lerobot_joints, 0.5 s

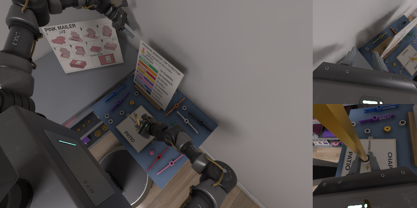R joints 62 14 -106 95 -30 -5 -127, 360 94 96, -19 68 -70, 96 26 -1, 25. L joints 102 53 -126 61 -31 40 -111, 677 476 315, 41 -49 -77, -76 -65 0, 50. Torso joints 840. Base. Camera 267 -131 961, 28 26 -92, 72 -69 2
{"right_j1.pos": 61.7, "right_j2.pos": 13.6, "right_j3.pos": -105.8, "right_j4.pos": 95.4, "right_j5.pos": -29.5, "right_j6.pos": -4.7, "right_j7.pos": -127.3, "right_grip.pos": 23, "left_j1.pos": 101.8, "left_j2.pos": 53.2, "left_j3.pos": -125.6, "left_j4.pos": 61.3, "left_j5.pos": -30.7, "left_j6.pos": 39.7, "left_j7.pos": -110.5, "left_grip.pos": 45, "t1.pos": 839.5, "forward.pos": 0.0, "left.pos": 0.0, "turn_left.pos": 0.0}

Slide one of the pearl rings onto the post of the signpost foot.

{"right_j1.pos": 56.5, "right_j2.pos": 11.5, "right_j3.pos": -108.2, "right_j4.pos": 85.5, "right_j5.pos": -25.6, "right_j6.pos": -1.3, "right_j7.pos": -134.1, "right_grip.pos": 0, "left_j1.pos": 101.7, "left_j2.pos": 53.1, "left_j3.pos": -125.6, "left_j4.pos": 61.2, "left_j5.pos": -30.7, "left_j6.pos": 39.8, "left_j7.pos": -110.5, "left_grip.pos": 45, "t1.pos": 839.6, "forward.pos": 0.0, "left.pos": 0.0, "turn_left.pos": 0.0}
